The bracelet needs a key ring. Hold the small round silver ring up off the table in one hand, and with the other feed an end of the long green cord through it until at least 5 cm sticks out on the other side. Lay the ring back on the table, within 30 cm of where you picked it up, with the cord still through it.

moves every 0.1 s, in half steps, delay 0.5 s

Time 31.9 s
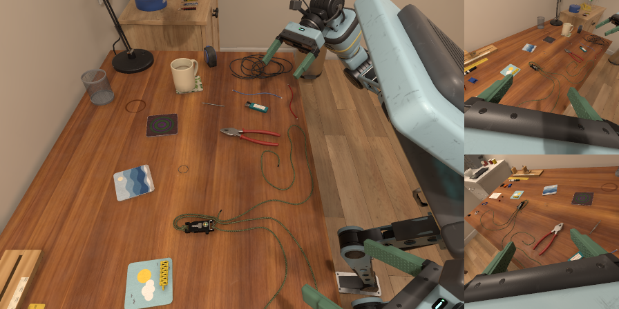C549 R532617432441557444437510577110e612645474 L534595287447552567583515554110e577620196

hold
R500494500 L500494500
R502478500e511472505 L502478500e497484504
R502460500e517450506 L502462500e499470506
R502450500500500502500e517438506 L502450500500500502500e499458506
R500452500e513440506 L500452500e495458507
R498454500e511442507 L498456500e493462507
R498464500e508452503 L498464500e499468504
R498482500500500498500e510468499 L498480500500500498500e506476501
Le504494499
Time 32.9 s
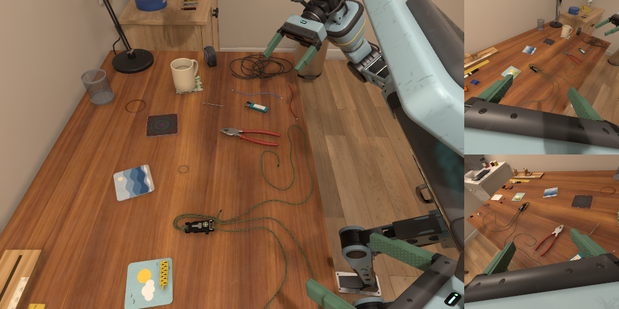C549 R532611432440557444437510577110e614638475 L534589287447552567583515554110e576617197

hold
hold
L500498500
L500500500500500500460
L498508512500502500460
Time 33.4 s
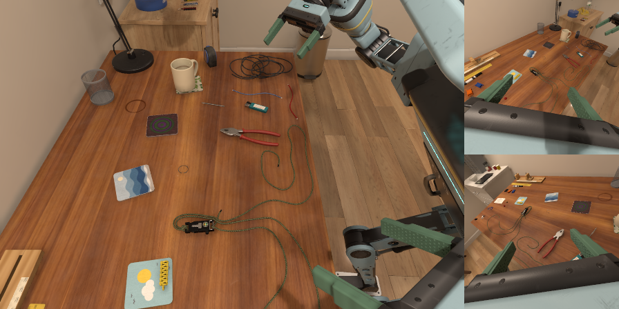C549 R532602432441557444437510577110e617625476 L534580287447552567583515554110e576607199

L496522533500506498460
L493538555498510498460
L490552574497514496460
L489560584497516496463
L488562588497516496500
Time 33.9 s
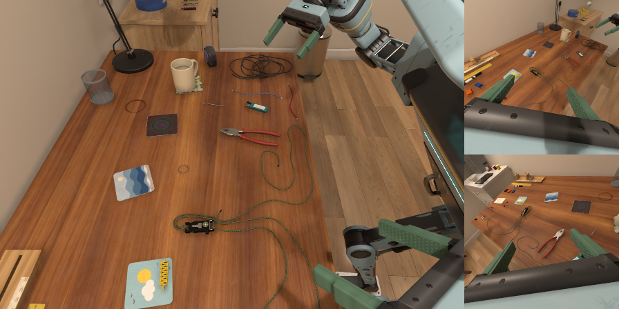C549 R532602432441557444437510577110e617625476 L534580287447552567583515554097e576608199

L488562588497516496500
L488562590497518496500
L488562588497518496500
L489562586497516496500
L489562586497516494500
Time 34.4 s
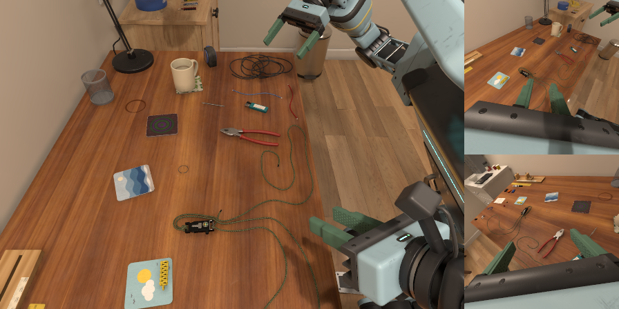C549 R531602432441558444437510577110e617625476 L532593305457555571589514544025e565613207

L488562588497516494500
L488564588497516496500
L489564586497516496500
L489562586497516496500
L487562586497516496500e484520565
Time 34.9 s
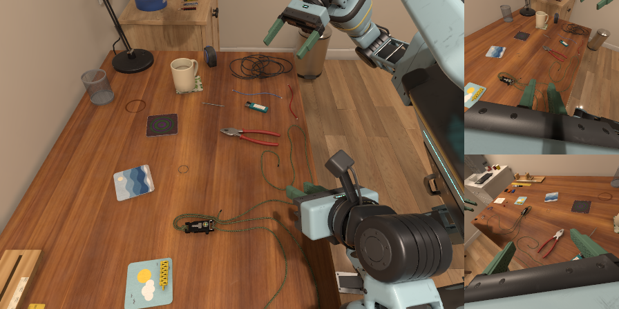C549 R532602432441558444437510577110e617625476 L528609329471558576595511529024e552624225

L487562586497516496500
L487562584497516496500
L487562584497518496500
L487562584497516496500
L487560584499516496500
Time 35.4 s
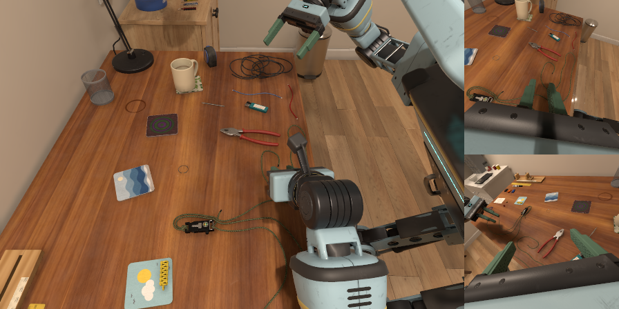C549 R532602432441558444437510577110e617625476 L525626353485561578599507513024e546633244

L487558582499516496500
L487550568497512496500
L491538550497510496500
L494520529
hold
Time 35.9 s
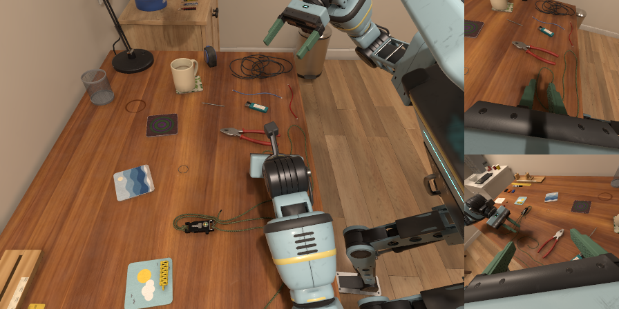C549 R532602432441558444437510577110e617625476 L522643377500563577600503497024e543637263

hold
hold
hold
L499514510
L501530520
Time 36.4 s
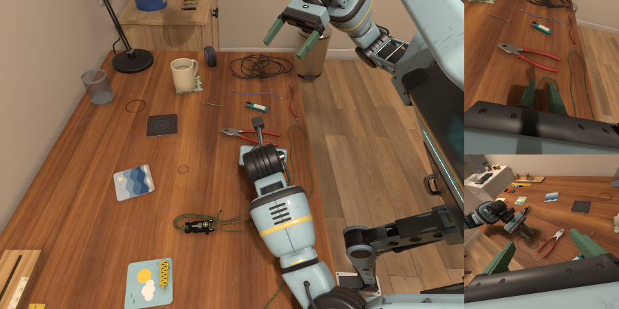C549 R532602432441558444437510577110e617625476 L521653391510564576599500488024e544638280

L503532520
L502528512
L503524506
L502522502
hold
L498504500
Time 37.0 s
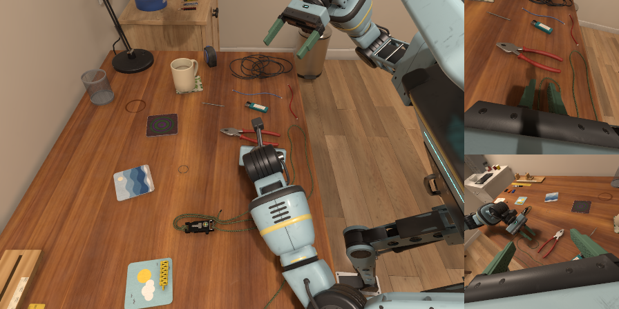C549 R532602432441557444437510577110e617625476 L520656393509564576599500488024e544639282

hold
L500500500
hold
L500504500
L500506500
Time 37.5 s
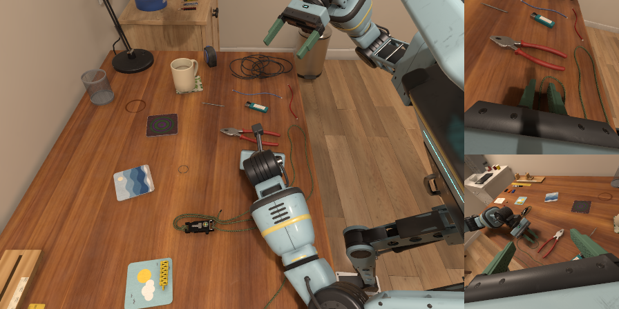C549 R532602432441557444437510577110e617625476 L521662395509564576599500488024e546641283

L500506500
hold
hold
L500506500
L500510500
hold
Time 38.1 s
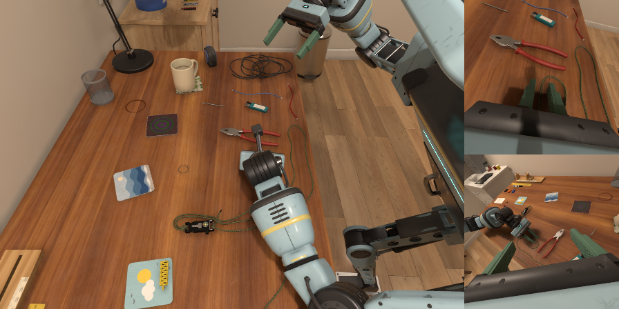C549 R532602432441557444437510577110e617625476 L521662395509564576599500488024e546641283

hold
L500510500498500500497
hold
L500510500498500500497
L498510500498500500497
hold
L496510501498500502497
hold
L496510501498498500497
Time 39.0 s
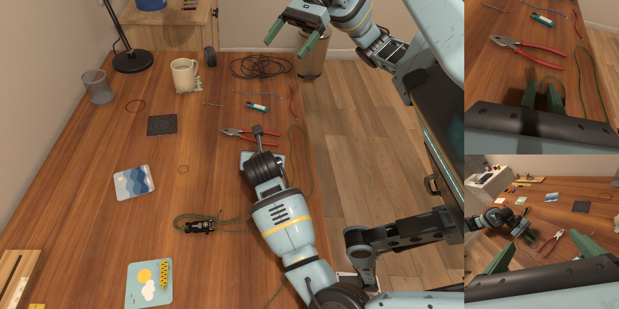C549 R532602432441557444437510577110e617625476 L521662395509564577599500488021e546642283

hold
L494510501498500502497
hold
L496510501498498500497
hold
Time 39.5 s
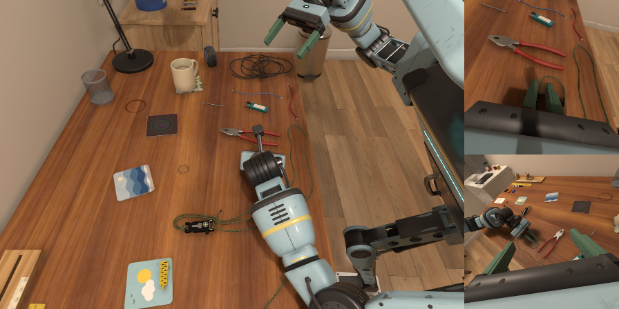C549 R532602432441557444437510577110e617625476 L521662395510564576599500487014e546642283

L494510501500498502497
hold
hold
hold
hold
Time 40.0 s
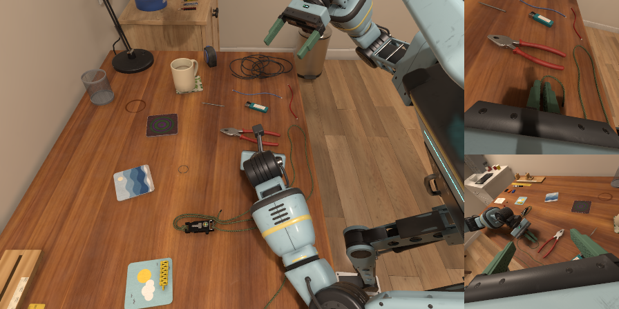C549 R532602432441557444437510577110e617625476 L521662395510564576599500487007e546641283

R481514492502500500460 L494486501
R459528481504500499460 L494460499
R437540470506502501460 L493434491504502499500
R428546463506502501460e492426517 L489428481508502497500
R439540468506500501467 L487446476508502497500
R457528480e491434509 L487468476508504499500
R466524486502502502500e482472502 L487478476510504499500
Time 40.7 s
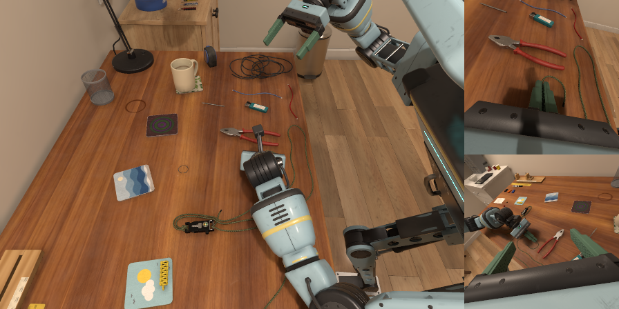C549 R530603432441558444437510577107e617624476 L521662394509564576599500488002e546641283

R466522488e469512496 L487478476510504497500
R461524483502502500500e452544488 L486478474510504497500
R446536475506502499500 L479464460514506496500
R431550465508502497500 L471454445520508495500
R426552457509504495500 L465446438524508495500
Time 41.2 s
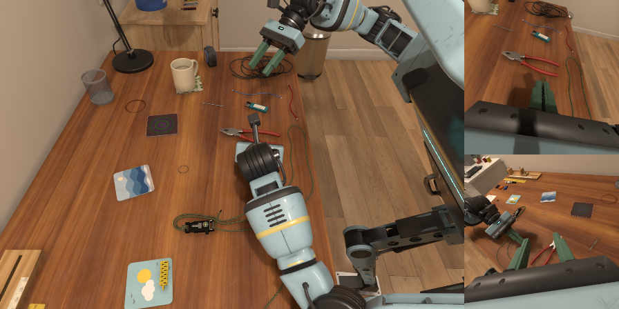C549 R515613424441561447437506577046e615607480 L518647390512559580599500486002e543637279

R430552457511504490500 L465446436523508493500
R438548458514506486500 L465444436523508493500
R444546459515508480500 L465446436524508495500
R450542458515510476500 L465446436524510495500
R456540457517510474500 L467446436523510493500
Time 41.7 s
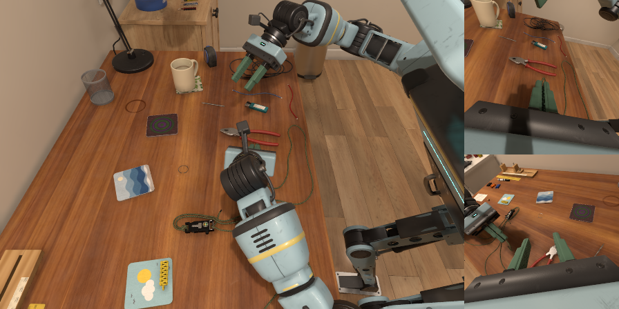C549 R502622418440563451438503579046e599619475 L513638380517549586598499481002e543638272

R460538457518510471500 L467444436523508493500
R462536455518510469500 L467446438522508495500
R462536455518510469500 L473454447518506496500
R462536457518510469500 L479468462514504496500
R464534456518510469500 L489484481508504499500
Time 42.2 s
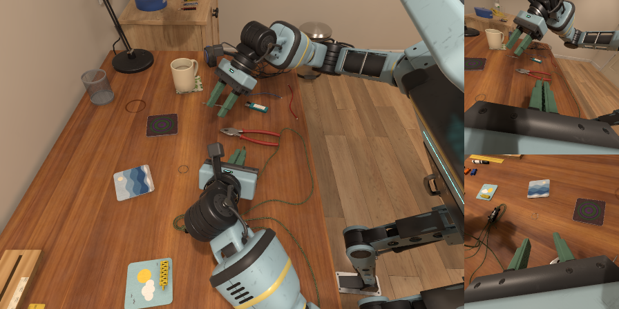C549 R486635406449577462443502582046e575626461 L503624362527528592596499473002e543637265

R464534456518510469500
R466532458518510471500
R471528462517508476500 L500500500
R476522469513506478500
R480518474510506483500
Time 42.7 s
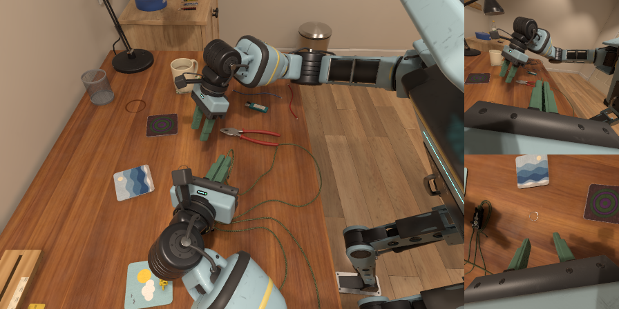C549 R476644396469593479450503587046e554621440 L496612348533511594594500467002e541633262

R488512483505504491500
R495506495502502498500
hold
hold
hold
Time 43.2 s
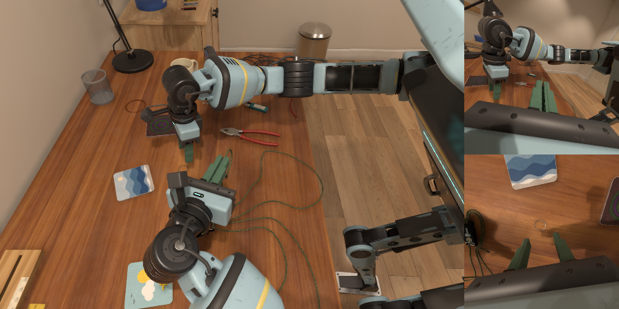C549 R467652385494600496458501591046e540611413 L495610346534509594594500465002e541633263

hold
R500500500
hold
R498506500
R496526503
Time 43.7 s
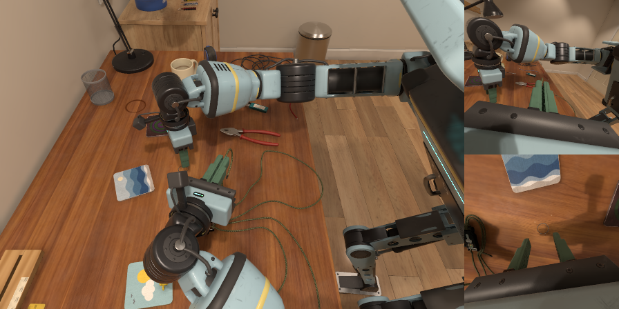C549 R465654382500600500461500592046e538608405 L495610346534509594594500466002e541633263

R494542503
R494544503
R494538503
R498534502
R500524500
R500512500
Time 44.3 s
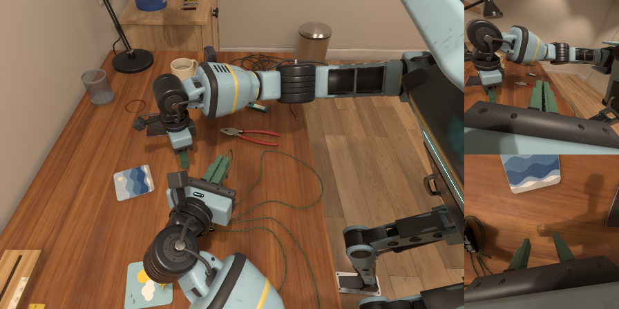C549 R465656382500600500461500592046e539608405 L495610346534509594594500466002e541633263

hold
hold
R498504500
R498506500
R498508500
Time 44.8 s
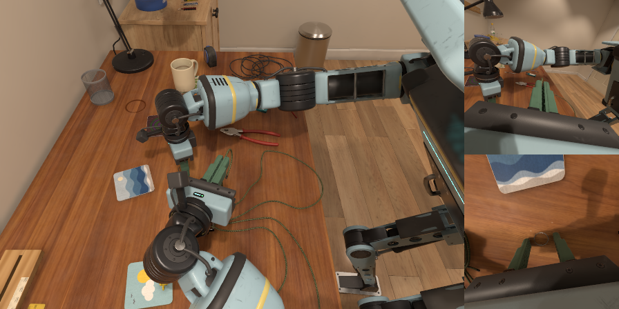C549 R464666383500600500461500592046e539612402 L495610346534509594594500466002e541633263

hold
hold
R498508500500500500497
hold
R500506498498500500497
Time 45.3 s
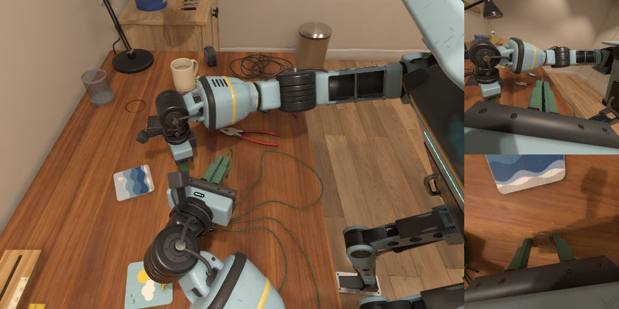C549 R464666383500600500461500592045e539612402 L495610346534509594594500466002e541633263

hold
R500506498498500500497
hold
R500506498498498498497
hold
R500506498498500500497
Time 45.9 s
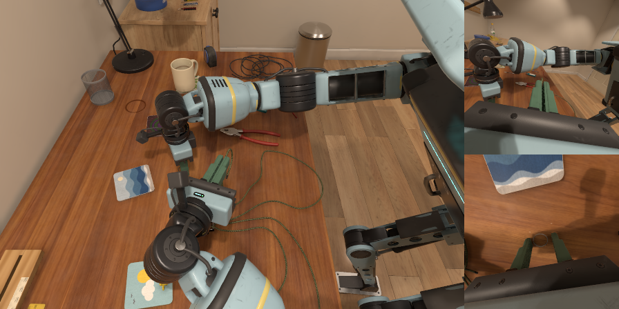C549 R464666383500600501461499592039e539611402 L495610346534509594594500466002e541633263

hold
R501506496498500500497
hold
R500508498500500498497
hold
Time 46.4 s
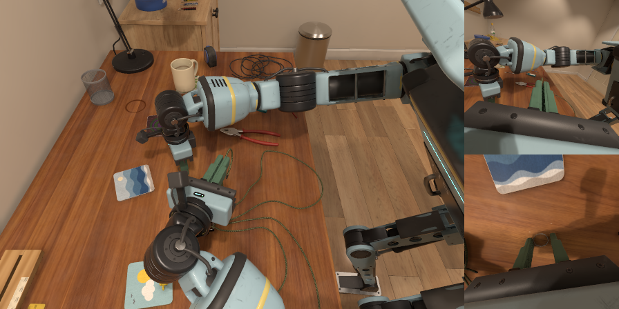C549 R464666383500600501461499592034e539611401 L495610346534509594594500466002e541633263

R500506500498500500497
hold
hold
hold
R500482500 L500502502
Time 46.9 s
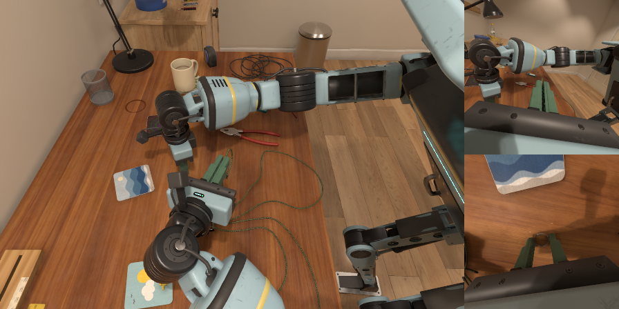C549 R464666383500600501461499592030e539611401 L495610346534509594594500466002e541633263

R502456498 L501504504
R508438497497496504500 L503502506
R517440494491494509500 L505502505
R527456492488492514500 L503502506500502500500
R535474487484488516500 L503502504
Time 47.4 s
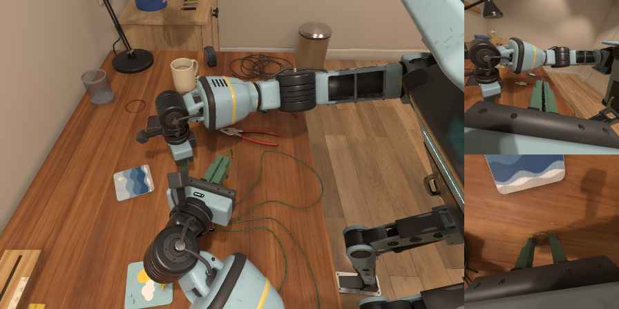C549 R464666383500600500461500592030e539612402 L495610346534509594594500466002e541633263

R540484485482486519500e534552574 L503502504
R544482482481484523500 L503502506498500500500
R548480481479482525500 L503502506
R552480481477482523500 L503502506500502500500
R552478481477482523500 L503502504500502500500
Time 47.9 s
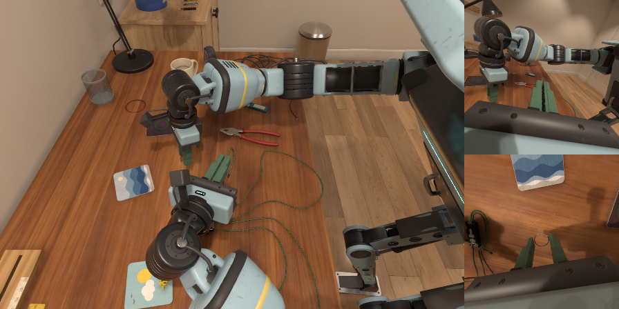C549 R468653381491599494456502590030e541612414 L496611348535509593594500465002e541633263

R552478479477482525500 L503502504
R552478479477482525500 L503502506
R554478479477482525500 L503502506500502500500
R554478479477482525500 L503502506
R552476479477482525500 L503502504
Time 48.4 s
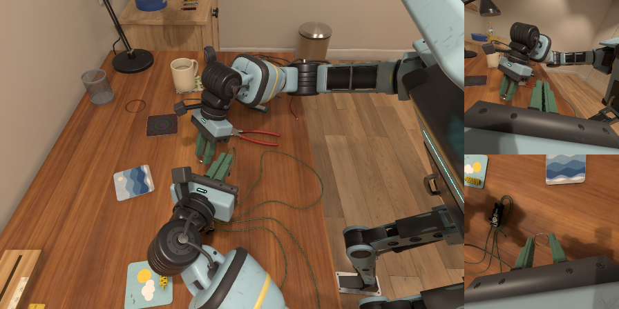C549 R479648377475593475443507582030e551625434 L497611349536509593593500464002e541633264

R552476479477482523500 L503502504
R554476479477482525500 L503502504498502500500
R547478478479484523500 L503502506
R529484474484488518500 L503502506
R508490467489492512500 L503504504
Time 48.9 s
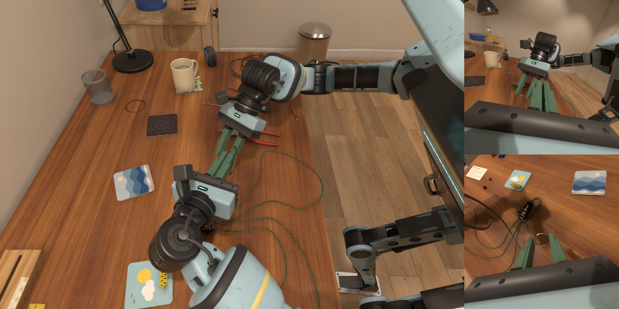C549 R495642370459576449427507568030e565634447 L497612350537510592593500463002e541633265

R488494457 L503504504
R476498453498498502500 L503502504
R472500453 L501502504500502500500
R477500463 L501502504
R487500482
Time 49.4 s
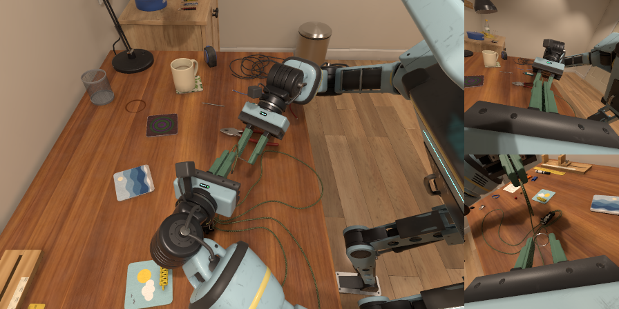C549 R506636364454556431418502557030e577641453 L498612352538510592593500462002e541633266

hold
R500500500
L500500500
hold
hold
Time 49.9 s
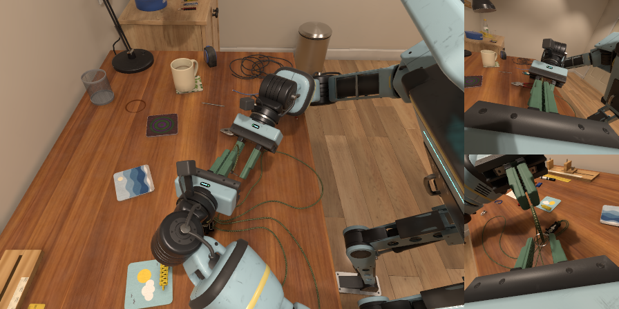C549 R500635353454554430417501556030e569643444 L498613353539510592592500461002e541633267

R500498498 L500498502
R495496495 L501494504
R495482491 L501488506
R495468491 L501486508
R497468494 L501488506
R497480496 L500494500
R500490498500500498500 L497500490
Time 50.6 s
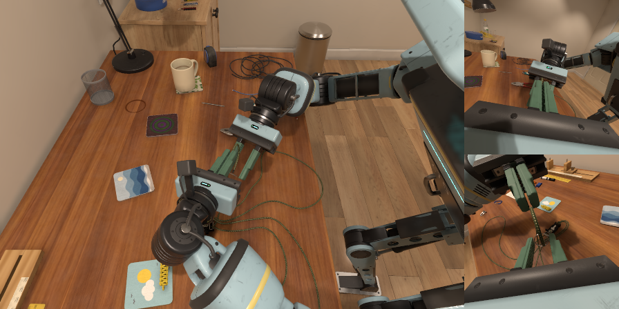C549 R500635353454554430417501556030e568643443 L499613353538510592592500461002e541633267

R500496500502500498500 L493506481
R498500500509498493500 L493508477496500503500
R500502500520498483500 L493508479492500503500
R500504502525498478500 L494514483492500503500
R503512504527498478500 L494524487492500503500
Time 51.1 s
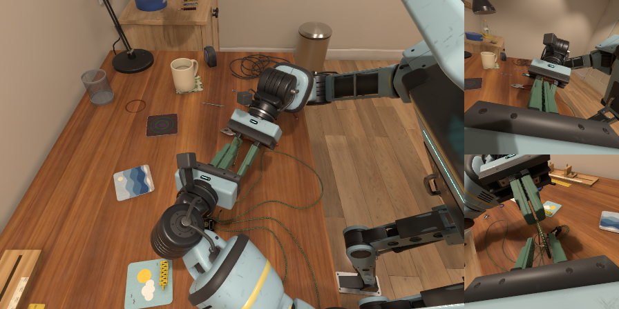C549 R499629351454554430417501556030e565640441 L499610354538510592592500461002e540632267

R503520506525498478500 L494534489492500503500
R501524506525498478500 L495540491492500503500
R501530506525496478500 L497546494492500503500
R503532508526496480500 L497550496492502503500
R503534510526498480500 L500556498492502503500
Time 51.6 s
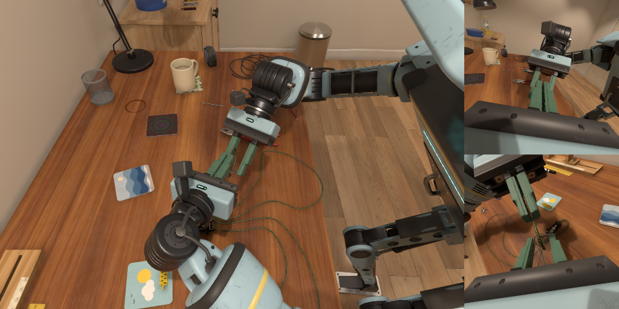C549 R499629351461567437417503555030e558634439 L497612349538515591592500461002e540631264

R503534510524498481500 L500556502492500503500
R503534508523498479500 L503556506492500503500
R503530508525498478500 L503556508492500503500
R503528508526498480500 L506552513492500503500
R503524506526496480500e478464473 L508546515492500503500
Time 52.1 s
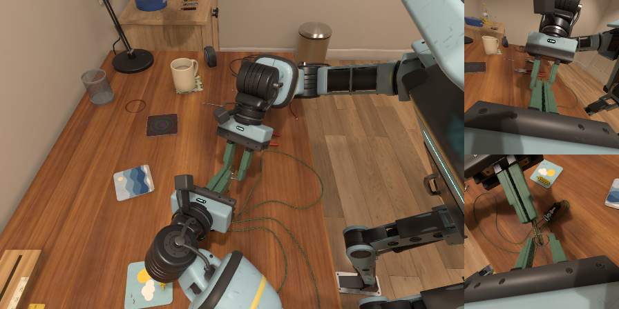C549 R499636353478586454416507554030e551627433 L496624347538522590592500461002e541632263

R501518504520498483500e481460480 L510532517494500503500
R501510504515500488500e488470485 L508520513496500503500
L505510507
R500502500
hold
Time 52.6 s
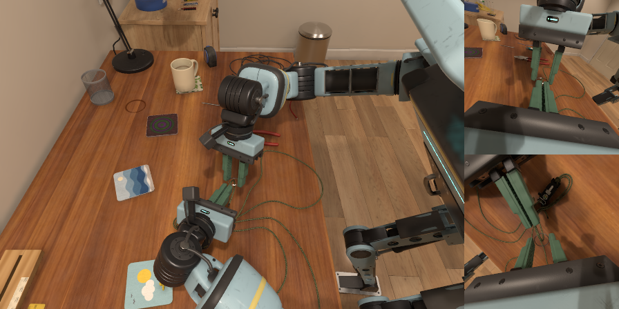C549 R500645355496597475417510555030e546622425 L496639349538529588592500461002e543636264

hold
hold
hold
hold
hold
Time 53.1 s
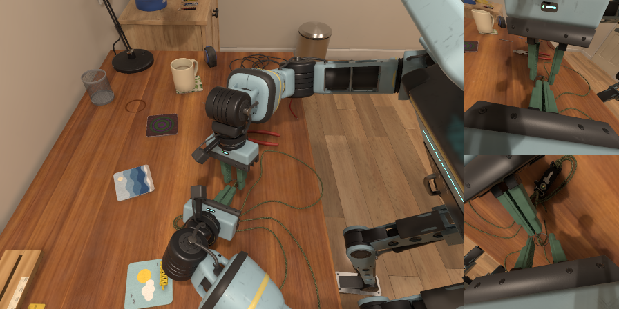C549 R501648356506599487417512555030e543616422 L498644352537532587592500461002e543638265

hold
hold
L500500500500500500522
hold
hold
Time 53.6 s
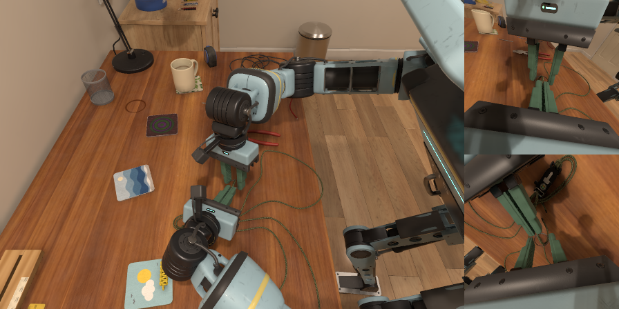C549 R500648356505599486417512555030e543616422 L498644352537533587592500461002e543638265

hold
hold
hold
hold
hold
hold
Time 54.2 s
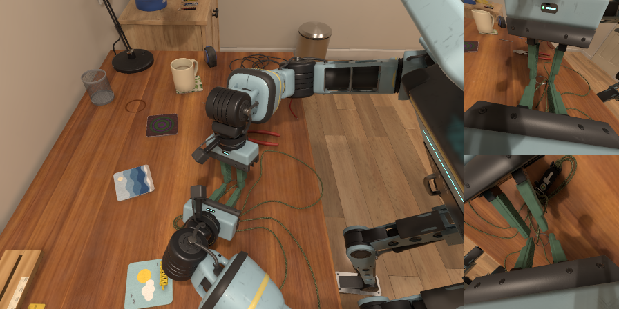C549 R500648356505599486417512555030e543616422 L498644352537533587592500461024e543638265

R492506513508506497500e496484501 L491498481
R482512529513512494500e494470501 L483494460
R476516533515514492500e494466499 L474490443498500500500
R478520533515514494500e494470497 L474484439494500503500
R480526533515516494500e495484493 L471470431487500506500
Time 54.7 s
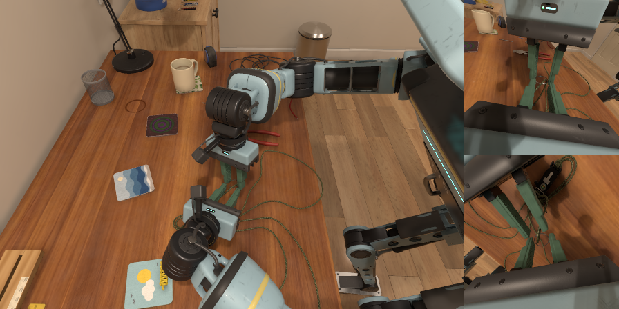C549 R500648356505599486417512555030e543616422 L498644352537533587592500461024e543638265

R482528529515516494500e494494485 L470456427479500509500
R485532524515516494500e494494483 L470450429475500509500
R487534522515516494500e494490483 L471452433475500509500
R489534520515516494500e493494479 L477460447479500509500
R490534513515514494500 L485472464485500506500
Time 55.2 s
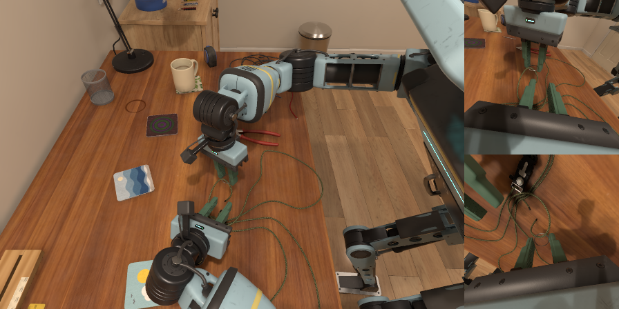C549 R496652364510600498425509565030e542610422 L493641339537536586592501461024e542635261

R491530505511510494500 L491486481
R490522499508508497500
R485514496502506502500
R485506490497502508500
R489504491490500515500
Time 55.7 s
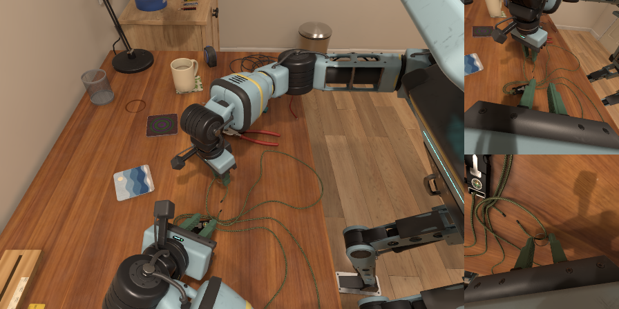C549 R492660369516598509435504576030e541608417 L486630323533554577592501461024e538620254

R493504495485500520500
R496504501483500522500
R498504498485500520500
R500502498490500513500
R500502500497500504500
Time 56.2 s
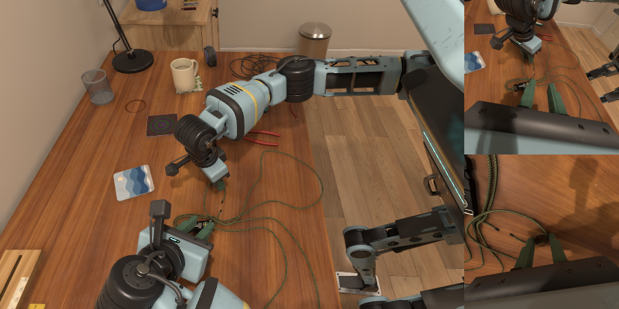C549 R489665369515598512440500580030e539609411 L485628321532557576592500461024e537617254

R500502500
hold
hold
hold
hold
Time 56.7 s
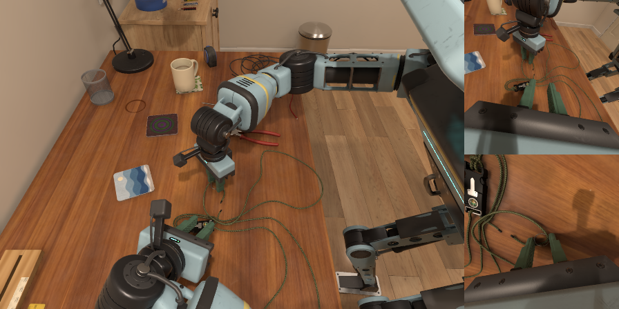C549 R488666368499600500440500580030e543612423 L485628321532557576592500461024e537617254

R500502500500500500512
hold
hold
hold
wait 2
R500480500
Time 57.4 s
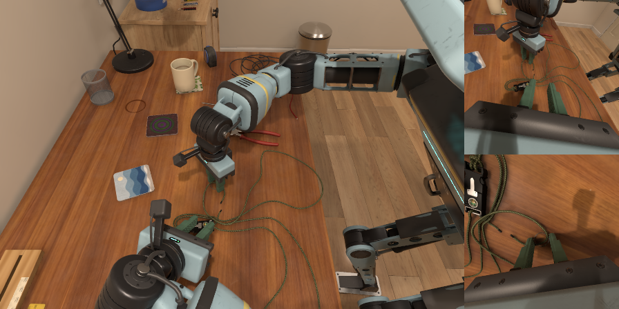C549 R488666368500600500440500580038e543612423 L485628321532557576592500461024e537617254

R500458500
R500444500498500502500
R504444501497500504500
R509450507491502511500
R513458510487502520500
R518464514483504524500
R522468515481504527500
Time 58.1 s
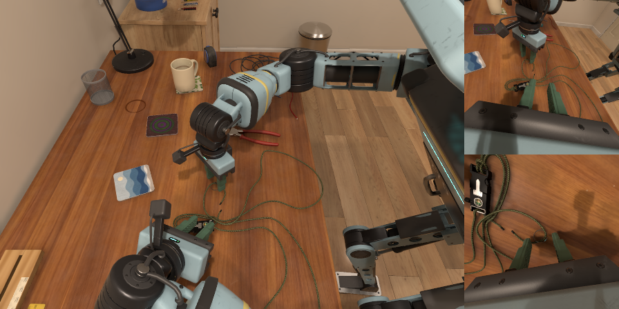C549 R488663368500600500440500580042e543610423 L485628321532557576592500461024e537617254

R522468515480504529500
R522466515480504529500
R522466515479502527500
R522466513480502529500
R522468513481504527500
